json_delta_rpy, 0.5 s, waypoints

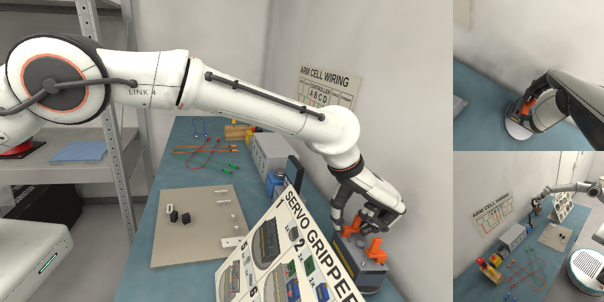R 869 266 120, 0 2 -100, 99 13 0, 37, tips 21 36 177, 34 94 178, 9 95 178, -14 61 79, -31 60 72. Base. Camera 582 -182 518, -7 90 -44, 100 9 4

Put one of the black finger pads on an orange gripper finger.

{"arm": {"position": {"x": -0.3, "y": -0.2, "z": -0.6}, "rotation": {"roll": 0.0, "pitch": 0.1, "yaw": 0.0}, "grip": 0.32, "thumb": {"thumb_x": 0.0, "thumb_y": -3.0, "thumb_z": -0.5}, "index": {"index_x": 0.0, "index_y": 3.5, "index_z": 0.0}, "middle": {"middle_x": 0.0, "middle_y": 3.5, "middle_z": 0.0}, "ring": {"ring_x": 0.0, "ring_y": -2.3, "ring_z": 8.3}, "little": {"little_x": 0.4, "little_y": -2.8, "little_z": 7.4}}, "base": {"forward": 0.0, "left": -0.2, "turn_left": 0.0}}
